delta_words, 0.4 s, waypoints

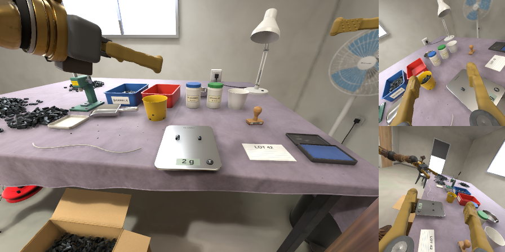R 302 -47 296, -98 7 20, 20 -4 98, 100. L -109 14 312, 51 27 82, 82 12 -56, 100. Camera 1044, 1 48 88, 100 -1 0

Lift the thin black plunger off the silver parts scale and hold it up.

R left 50 down 50 away 30 tipnear 1 ccw 3 tipright 8 close 40 L right 3 down 15 away 3 close 40
